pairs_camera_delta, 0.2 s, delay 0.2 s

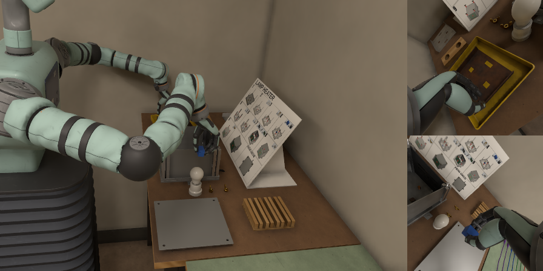R -8 42 1020, -33 86 39, 93 21 32, 12, tips 13 28 104, 19 52 105, 6 52 105. L -190 -99 1581, -46 83 30, -84 -30 -44, 9, tips 13 -25 104, 18 -46 104, 4 -47 104. Base. Camera 708, 8 -89 -46

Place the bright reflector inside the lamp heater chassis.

R: position x=+0 y=+0 z=+0 rotation rx=+0.0 ry=+0.0 rz=+0.0 grip=-12 thumb thumb_x=+3 thumb_y=+19 thumb_z=-7 index index_x=-1 index_y=-10 index_z=-4 middle middle_x=-1 middle_y=-9 middle_z=-4 | L: position x=+22 y=-31 z=-2 rotation rx=-1.4 ry=+14.0 rz=+7.3 grip=+7 thumb thumb_x=+0 thumb_y=+1 thumb_z=+1 index index_x=+0 index_y=-6 index_z=+1 middle middle_x=-1 middle_y=-6 middle_z=+2 | base forward=+0 left=+0 turn_left=+0.0
